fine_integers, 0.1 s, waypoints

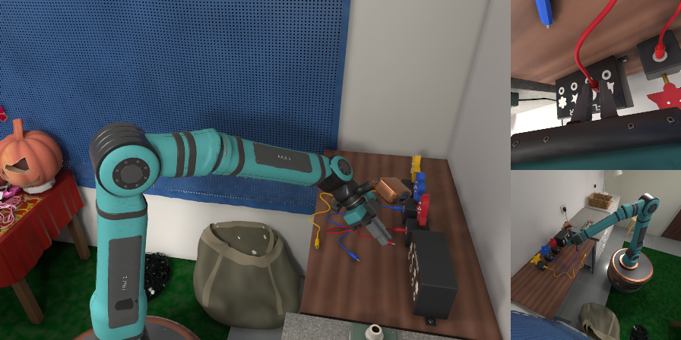R 791 10 86, 49 -54 -68, 73 68 0, 12. Base. Camera 287 -709 873, 18 81 -56, 97 -23 -3
79077,995,8586,9439,21616,-4148,1171,0,0,0

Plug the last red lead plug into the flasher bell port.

79222,391,9185,7126,22344,-3011,0,-1,0,0
